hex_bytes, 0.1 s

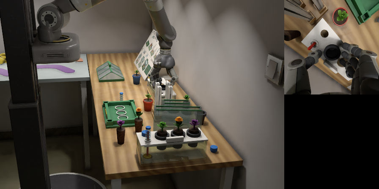R 129 614 1653, -1 100 1, -83 -1 56, 61, tips 0 -43 176, 30 40 178, 0 41 179, -30 40 178. Base. Camera 734, 1 38 93, 100 -2 0

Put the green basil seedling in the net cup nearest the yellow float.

8087E079A80080080099280080080080081D7FE8008167FA8008177FF800800800
